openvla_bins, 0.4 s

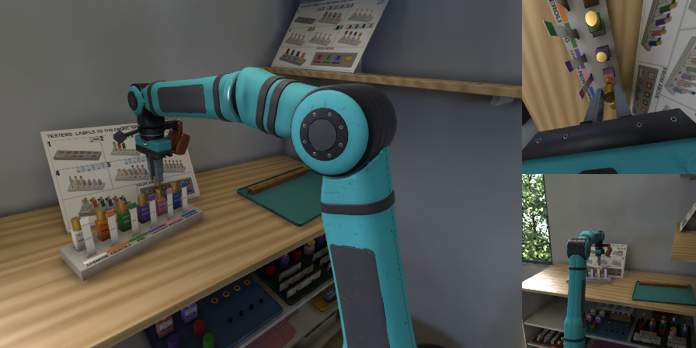R -310 9 810, -5 92 38, -79 -27 55, 19. Camera 488, 5 -92 -38

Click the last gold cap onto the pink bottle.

128 136 131 128 128 128 0
